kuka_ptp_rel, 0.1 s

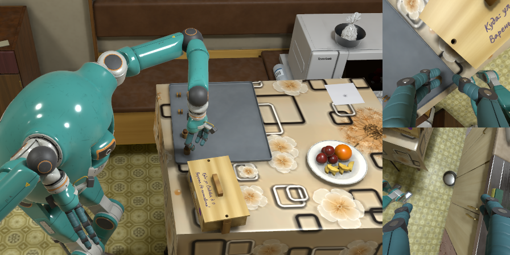R joints -18 89 92 137 113 -106 94, 286 -377 1083, 39 -1 -92, 62 -73 28, 126, tips 0 -75 146, 12 74 147, -12 74 147. L joints 94 76 -66 126 -89 88 -39, 413 210 870, 1 2 -100, -36 -93 -2, 22, tips 0 20 146, 12 -19 147, -12 -19 147. Torso joints 405. Base. Camera 775 -1070 2241, -21 69 -70, 95 32 3

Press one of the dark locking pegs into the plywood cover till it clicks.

R: PTP_REL {A1 -0.07, A2 -0.06, A3 -0.12, A4 0.10, A5 -0.07, A6 0.09, A7 0.00}
L: PTP_REL {A1 -1.31, A2 4.66, A3 -0.84, A4 2.72, A5 -0.15, A6 -2.43, A7 1.97}
L: GRIP(22.4)
